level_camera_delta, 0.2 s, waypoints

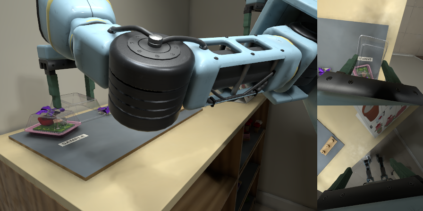R 371 -39 835, 0 100 0, 90 0 43, 110. L -195 121 477, -1 100 2, -68 1 -74, 69. Base. Camera 259, 0 28 96, 100 1 0

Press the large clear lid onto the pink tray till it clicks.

R500500500 L506498539499542500499 B500500500
